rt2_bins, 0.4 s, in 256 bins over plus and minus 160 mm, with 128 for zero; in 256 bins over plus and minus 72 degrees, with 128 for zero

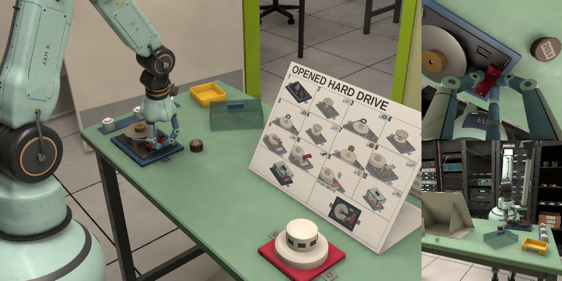R 349 -28 39, 2 11 -99, -37 -92 -11, 16, tips 0 -22 148, 10 10 143, -7 10 144. Base. Camera -558 -813 748, 71 48 -51, 53 -85 -6

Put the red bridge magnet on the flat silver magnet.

0 128 128 128 128 128 128 210 128 113 132 134 135 130 120 135 131 128 128 128
